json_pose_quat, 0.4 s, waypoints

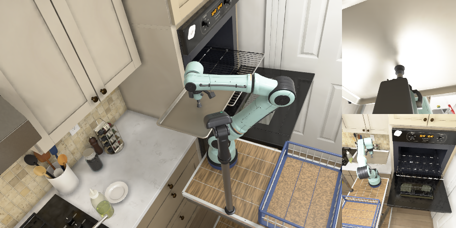R 353 -57 1345, 0 1 -100, 1 -100 -1, 0. Camera -208 779 2213, 51 -56 -66, -83 -52 -20
{"arm": {"position": [0.353, -0.057, 1.345], "rotation": [0.004, -1.000, -0.006, 0.000], "gripper": 0.000}}

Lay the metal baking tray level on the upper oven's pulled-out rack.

{"arm": {"position": [0.338, -0.207, 1.350], "rotation": [-0.001, -1.000, -0.007, 0.000]}}
